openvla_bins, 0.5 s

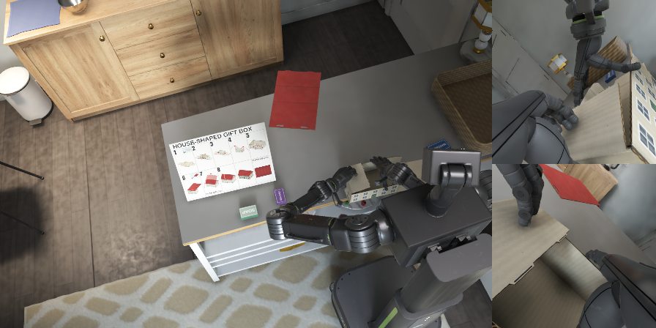R 579 54 1875, 12 52 84, -22 -81 54, 81, tips 13 -32 89, 23 119 83, 4 129 86, -15 121 83, -32 104 71. L 447 69 1861, 47 13 87, -59 79 20, 54, tips 12 -5 104, 18 -71 105, 5 -70 107, -11 -74 102, -23 -75 91. Base. Camera 2518, -12 -50 -86

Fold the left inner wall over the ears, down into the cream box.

128 129 129 128 128 128 255 128 128 128 127 132 122 128 128 128 128 128 127 128 128 128 129 128 128 128 129 128 173 128 128 128 128 127 128 127 126 127 128 128 128 128 128 128 128 128 128
